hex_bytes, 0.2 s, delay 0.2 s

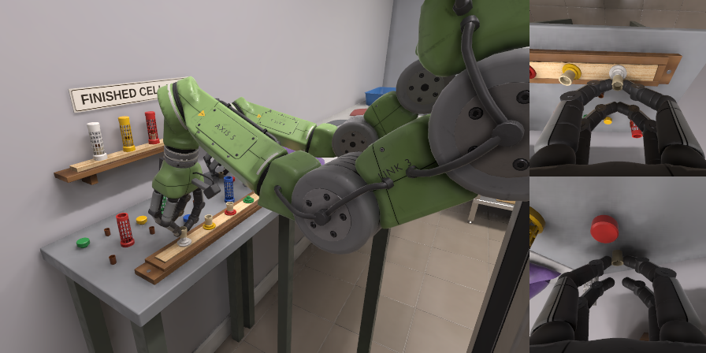R -153 361 953, -35 79 51, -83 0 -56, 13, tips 18 -15 146, 18 15 147, -18 14 146, -18 -13 146. L -184 330 552, -21 97 13, -54 0 -84, 9, tips 18 12 145, 18 -13 146, -18 -5 143, -18 4 143. Base. Camera 1191, 0 38 92, 100 1 0

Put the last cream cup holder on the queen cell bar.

800800800800800800FFF8007F281280082181C80082A8228007DA82A8127FF847800800800FFF800800800800800800800800800800800800800800800
